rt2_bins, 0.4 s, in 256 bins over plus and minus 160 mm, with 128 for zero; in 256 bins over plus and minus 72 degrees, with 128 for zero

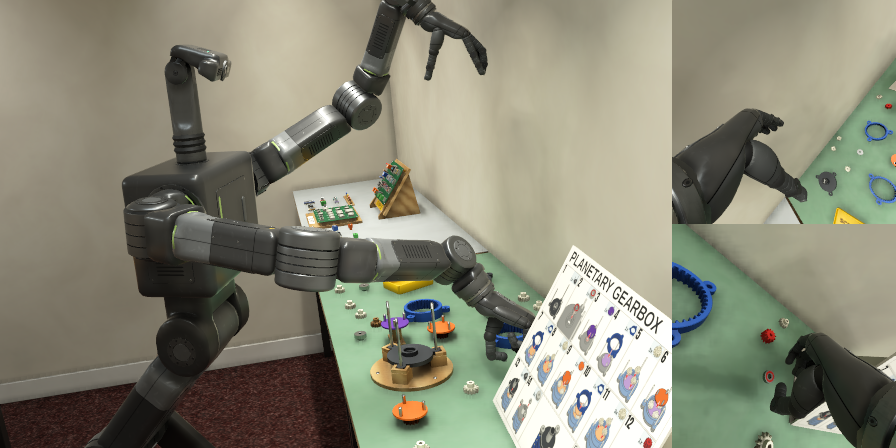R 632 -118 36, 1 -19 -98, 100 9 -1, 18, tips 17 24 106, 17 71 108, 6 43 74, -10 40 66, -21 39 60. L 526 301 535, 0 0 -100, -100 0 0, 96, tips 15 12 123, 21 -106 124, 4 -106 125, -13 -107 122, -28 -104 102. Base. Camera 669 -1317 628, -26 93 -24, 96 24 -12

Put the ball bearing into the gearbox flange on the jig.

0 128 128 123 128 128 128 204 128 128 128 128 128 128 128 128 128 128 128 128 128 128 128 128 128 128 128 128 128 0 128 128 128 128 128 128 128 128 128 128 128 128 128 128 128 128 128 128
